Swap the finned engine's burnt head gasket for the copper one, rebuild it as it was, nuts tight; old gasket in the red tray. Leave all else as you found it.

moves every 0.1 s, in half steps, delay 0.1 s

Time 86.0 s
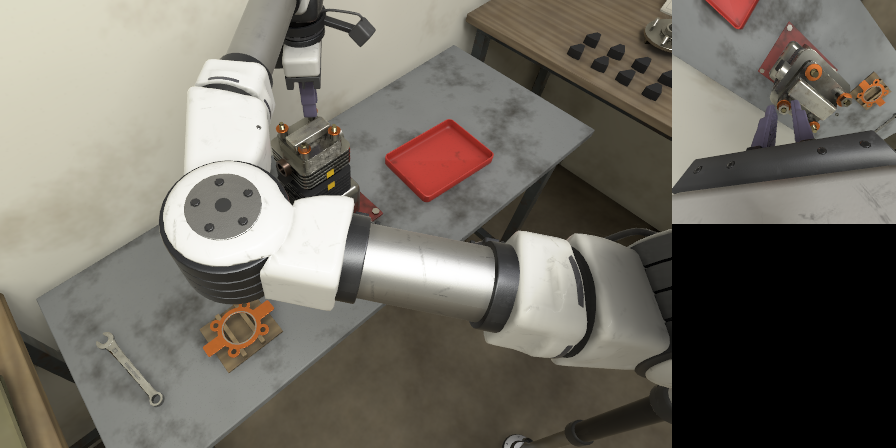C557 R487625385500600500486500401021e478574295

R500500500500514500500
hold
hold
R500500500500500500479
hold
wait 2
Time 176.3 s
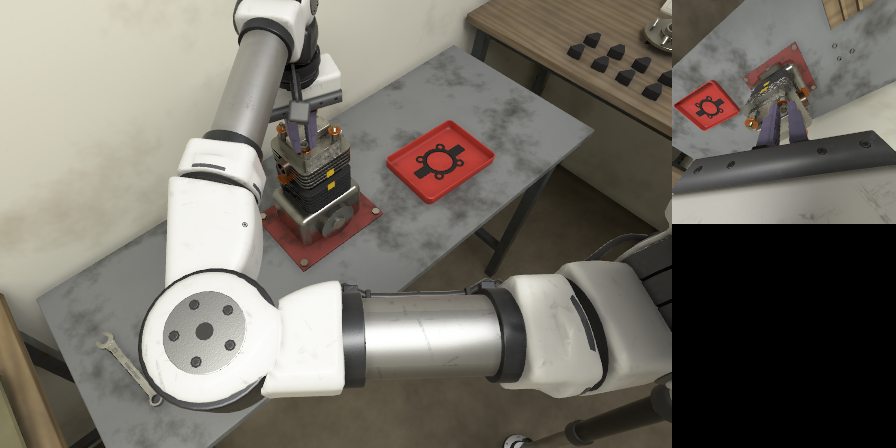C557 R485626365500600500405500469022e477580275

R500500500500494500500
R500500500500456500500
R500500500500414500500e500498503
R498498499500390500500
R500498500501386498500
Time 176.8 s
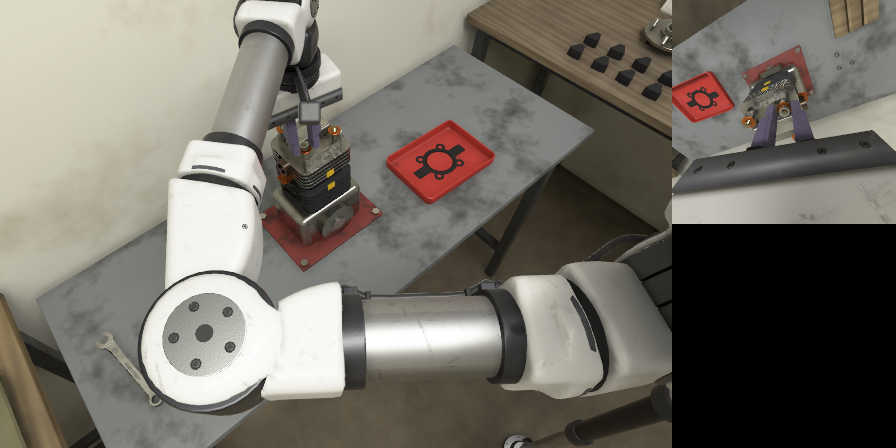C557 R485626364500600500417500444021e477580275

R500498500501384498500
R500500500501384498500
R500500500500384500500
R500500500500384497500
R500500500500384497500
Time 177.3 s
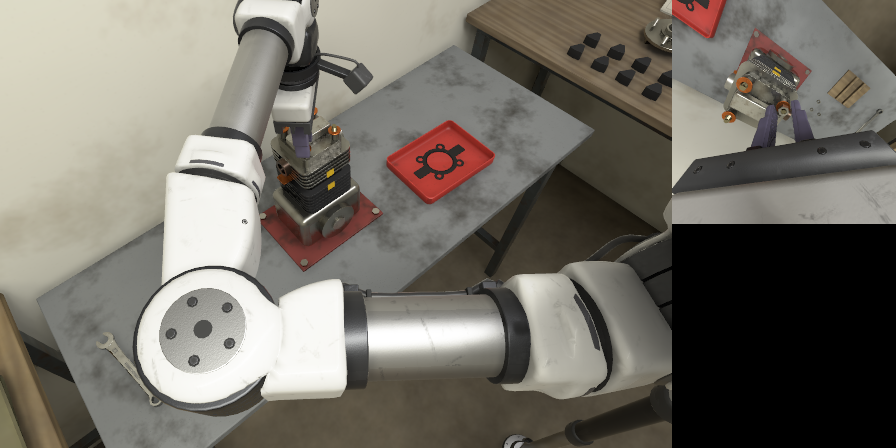C557 R485626364499600500513500401021e477576275

R498500499501384498500e501494498
R500500500500386500500
R500500500500386500500
R500498500500384500500
R500500500501384498500
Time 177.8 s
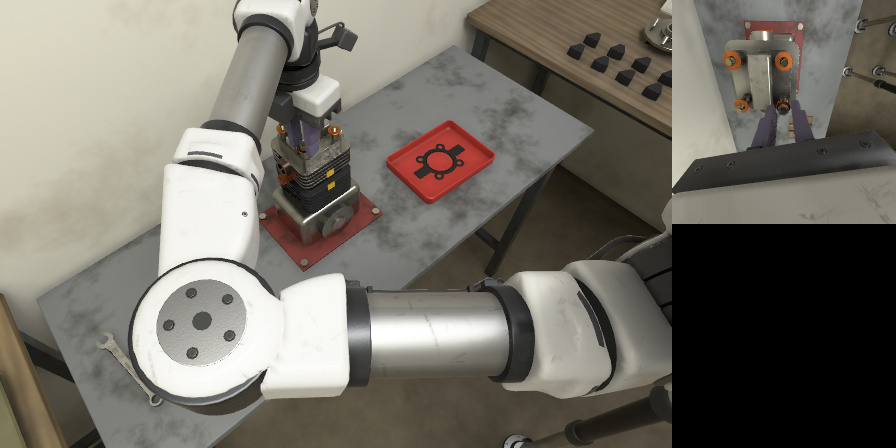C557 R485626364500600500586500449021e477574275

R500500500501384498500
R500500500501384498500
R500498500500384500500e503484500
R500498500500386500500
R502500501501386498500
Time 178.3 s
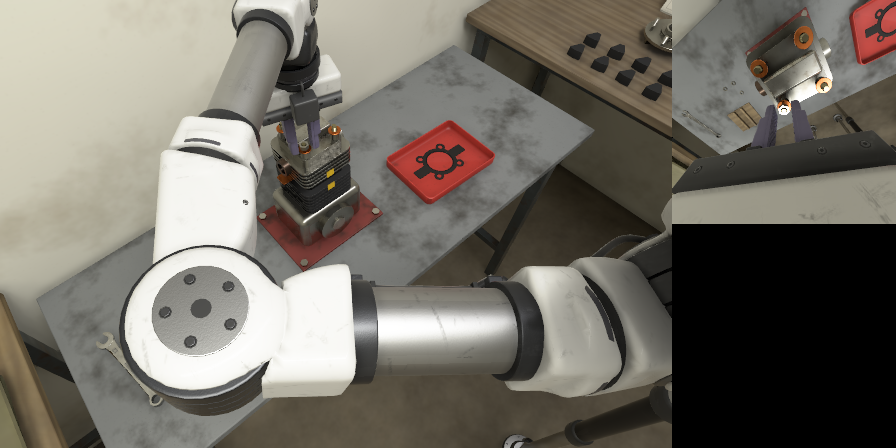C557 R485625364500600500584500555021e478569274

R500500500501384498500
R500500500501384498500
R500500500500384500500e503482503
R500500500500384500500
R500500500501386498500
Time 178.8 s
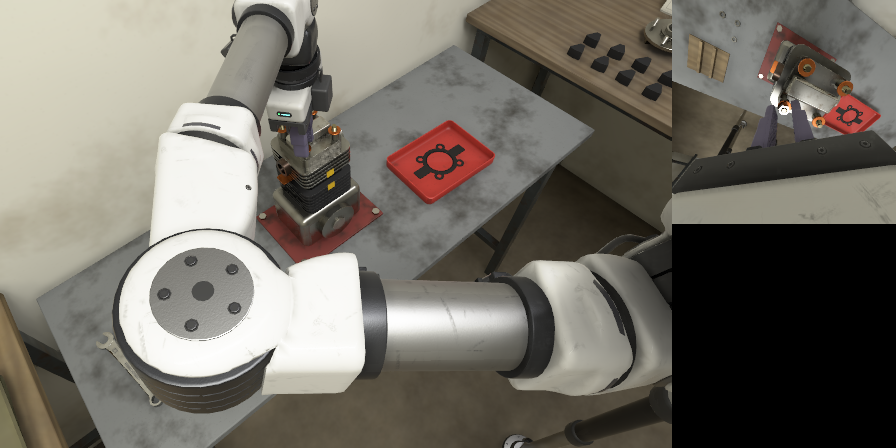C557 R485625364500600500509500600021e479565274

R500498500501386498500
R500498500500392497479
R500500503500428500500
R499500502500470500500
hold
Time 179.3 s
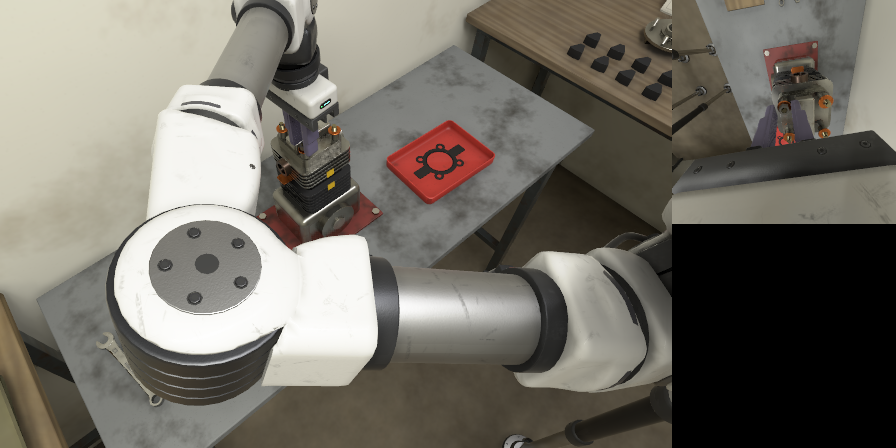C557 R485625365500600500426500568021e480559274

hold
R500500500
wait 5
R500502500
hold
hold
R500502500500544500500
R500502500500590500500
